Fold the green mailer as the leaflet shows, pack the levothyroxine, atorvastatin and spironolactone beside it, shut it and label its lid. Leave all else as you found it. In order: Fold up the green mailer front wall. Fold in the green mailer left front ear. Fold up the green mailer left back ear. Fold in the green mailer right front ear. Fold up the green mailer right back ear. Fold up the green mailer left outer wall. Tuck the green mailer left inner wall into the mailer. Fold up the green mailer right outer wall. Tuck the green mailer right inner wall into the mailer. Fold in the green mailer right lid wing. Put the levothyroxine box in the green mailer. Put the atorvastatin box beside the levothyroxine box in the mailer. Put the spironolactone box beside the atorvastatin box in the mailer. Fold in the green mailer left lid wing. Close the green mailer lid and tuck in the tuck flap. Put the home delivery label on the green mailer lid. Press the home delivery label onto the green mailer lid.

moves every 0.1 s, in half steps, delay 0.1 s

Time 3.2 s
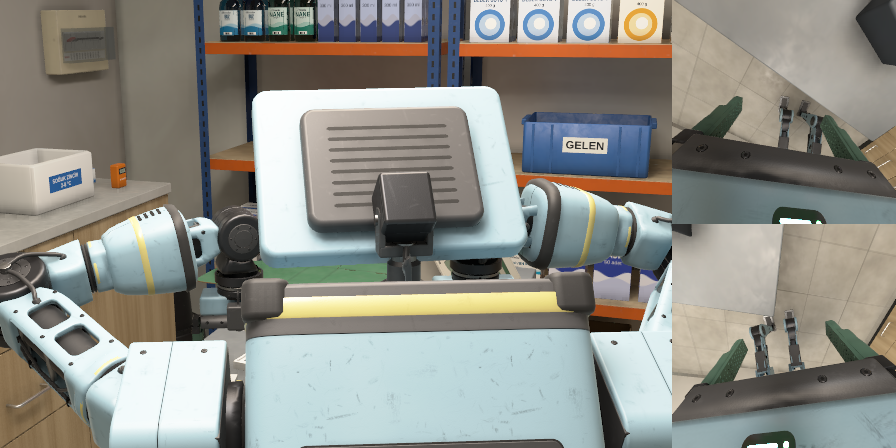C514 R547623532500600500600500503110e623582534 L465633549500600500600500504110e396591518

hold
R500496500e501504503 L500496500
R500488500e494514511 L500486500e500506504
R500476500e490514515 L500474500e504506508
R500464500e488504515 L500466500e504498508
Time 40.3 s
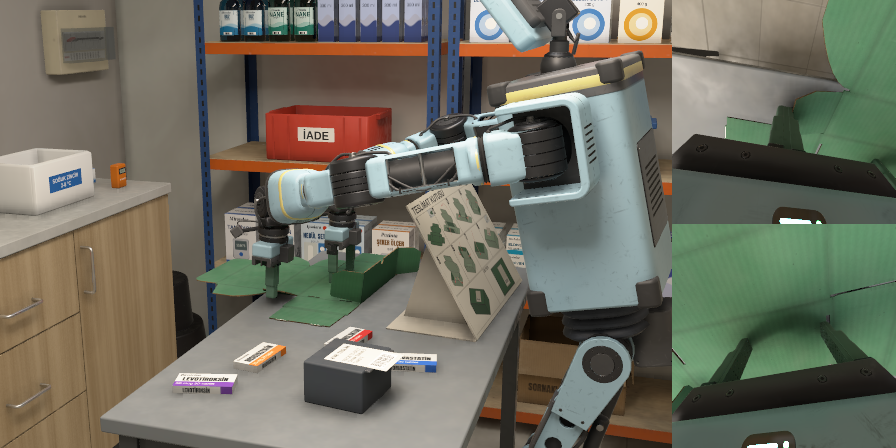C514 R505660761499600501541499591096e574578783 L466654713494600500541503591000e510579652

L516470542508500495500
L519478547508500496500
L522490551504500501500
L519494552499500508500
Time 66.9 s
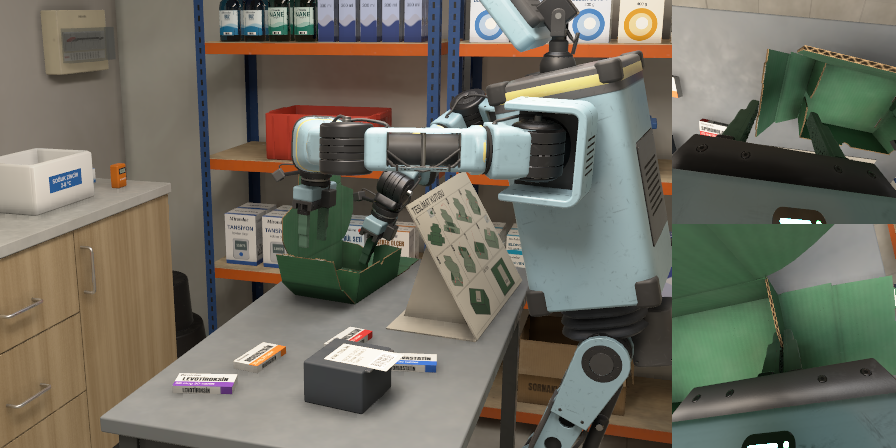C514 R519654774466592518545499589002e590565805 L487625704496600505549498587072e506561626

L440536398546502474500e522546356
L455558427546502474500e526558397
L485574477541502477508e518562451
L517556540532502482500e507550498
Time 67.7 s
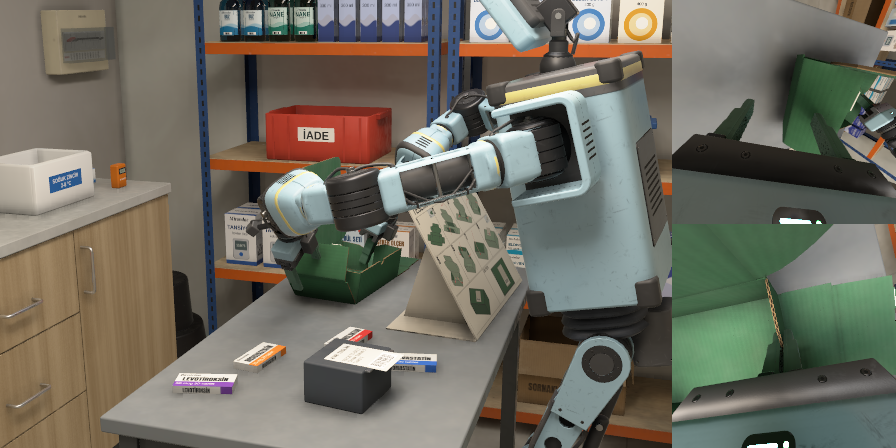C514 R519654773466592518545499590002e590565805 L488641706524582552542443570080e510579609

L545510581508500496479
L535510566490500509500
L526512550473498522500
L516514532464496534500
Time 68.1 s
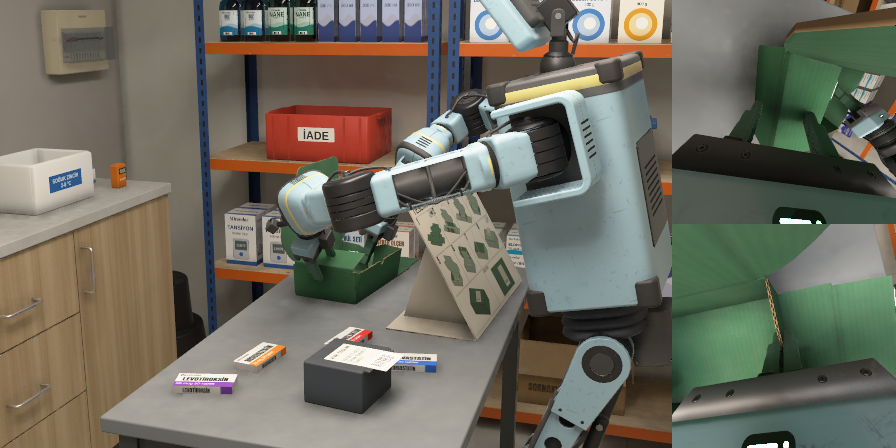C514 R519654773465592518545499590002e590565805 L497643722522583552543444571058e509582620

L507518515459494540490e489444569
L497526507464492538500
L493532506475494531488
L490540503478494526500
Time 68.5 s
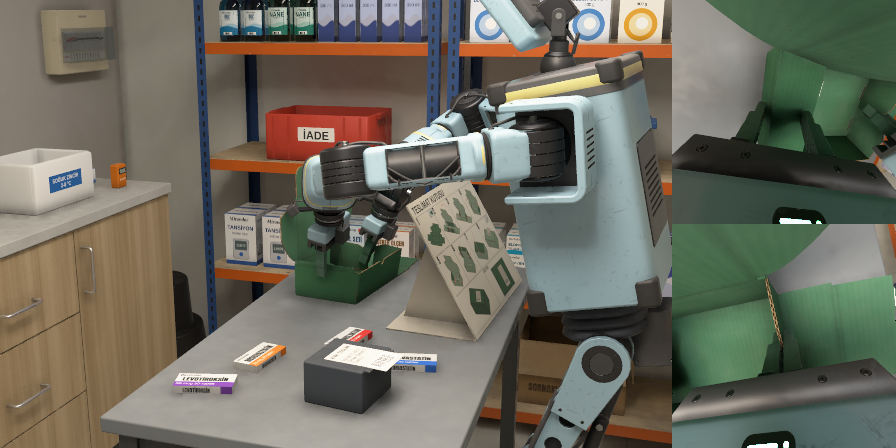C514 R519654774466592518545499589002e590565805 L497646724494596528550479584044e506572634

L492544504480494520493
L491550501484496515500
L493554502489498511494
L494558500
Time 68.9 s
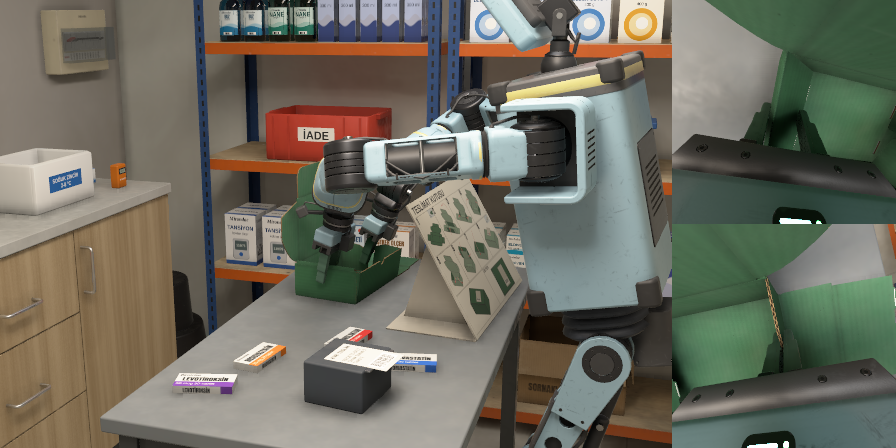C514 R519654774466592518545499589002e590565805 L496651724478597514548498588035e507571644

R495504502500500500500 L497502503501500496500
hold
R497504503
hold
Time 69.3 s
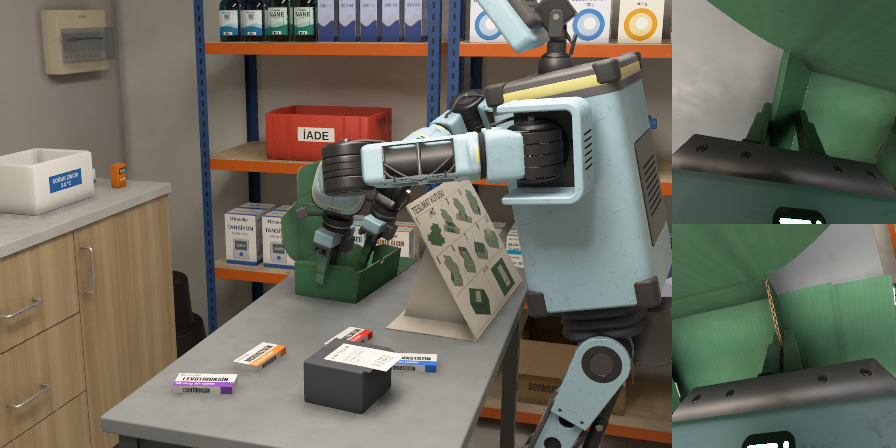C514 R519654774466592518545499589002e591565806 L495652724479597514547498588034e507572644

hold
hold
hold
L500500500
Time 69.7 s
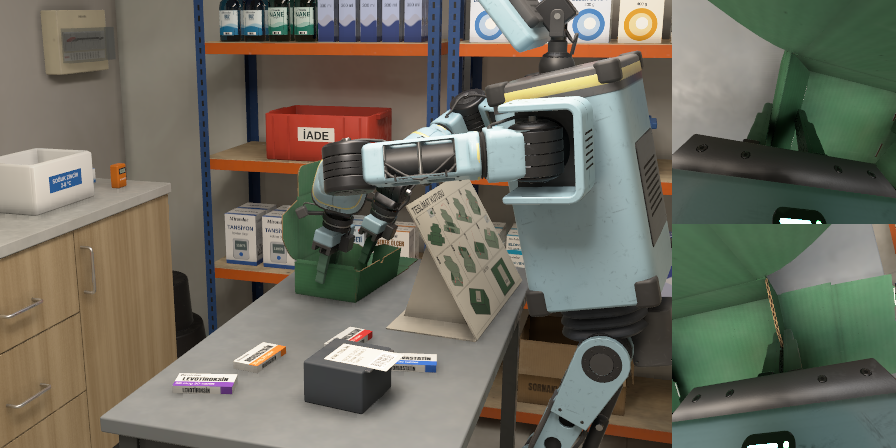C514 R519654774466592518545500589002e591565806 L495651724479597514548498588032e507571644

L500500500500502500500
hold
hold
L499504497499500502490
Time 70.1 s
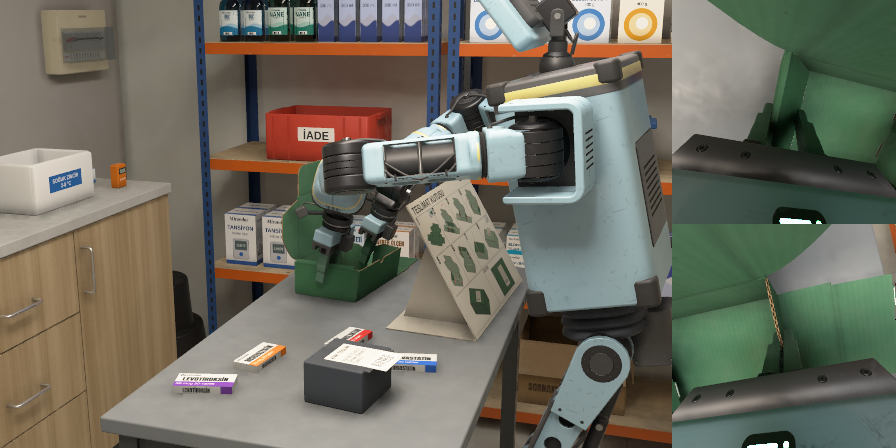C514 R519654774466592517545500589002e591565806 L495651724479597514548498588032e507571644

L496508492497500501490
R499512497 L495510490497500501490
R499520497 L495512490497500501490
L496510492497500501490
